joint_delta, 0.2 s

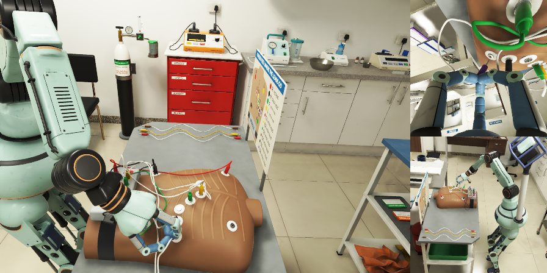R joints 51 42 93 77 39 -155, 503 -415 124, 68 4 -73, 52 67 53, 0, tips 0 -9 133, 7 2 130, -5 6 134. Torso joints 303. Base. Camera 538 -828 631, 5 86 -50, 100 -2 6

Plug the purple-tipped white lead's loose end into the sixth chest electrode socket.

R501501503509501492499t500506496i495499497m509491492 B500500500
